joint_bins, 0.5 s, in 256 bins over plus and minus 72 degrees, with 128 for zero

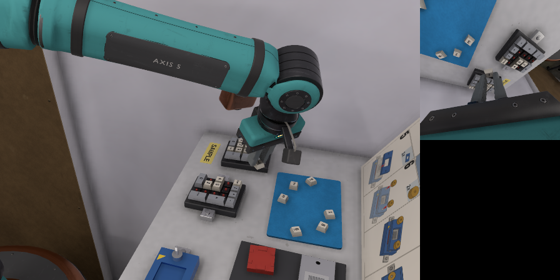R joints -5 8 99 21 81 -118, 691 137 87, -17 34 -93, -88 -48 -1, 15. Camera 623 -497 566, -4 82 -57, 100 3 -1

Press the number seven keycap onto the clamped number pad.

123 127 131 114 140 79 28
